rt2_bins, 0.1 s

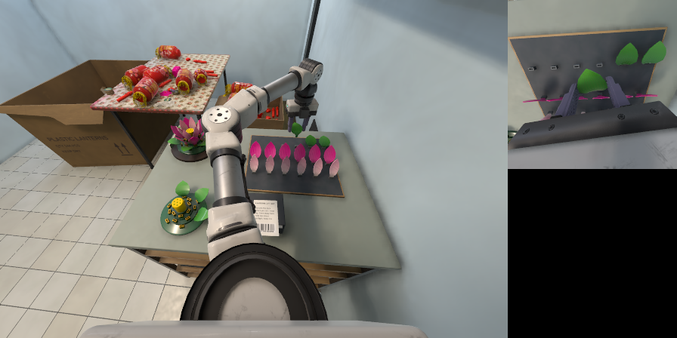R 843 -182 126, 1 -1 -100, 9 -100 1, 50. Base. Head 0 50. Camera 247 0 568, 64 0 -77, 0 -100 0

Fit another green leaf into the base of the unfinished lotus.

0 112 144 130 128 129 160 152 128 128 128 128 128
